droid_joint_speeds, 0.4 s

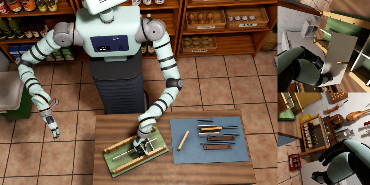R joints 11 62 -15 118 57 -57 17, 475 -321 203, 39 -16 -91, 79 56 24, 24, tips 13 21 105, 18 57 105, 3 57 105. L joints 43 26 -29 86 62 -90 -16, 569 147 163, 37 38 -85, -37 90 24, 0, tips 13 -33 105, 18 -46 105, 3 -45 105. Torso joints 400. Base. Camera 910 164 1487, -45 -2 -89, 4 100 -4

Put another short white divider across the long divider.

[0.00, 0.00, 0.00, 0.00, 0.00, -0.01, 0.01, 0.70, 0.000, 0.000, 0.000, 0.000, 0.000, 0.000, 0.000, 0.000, 0.000, 0.07, -0.21, -0.16, -0.21, -0.13, 0.15, -0.13, 1.00, 0.000, 0.000, 0.000, 0.000, 0.000, 0.000, 0.000, 0.000, 0.000, 0.000, 0.000, 0.000, 0.000]
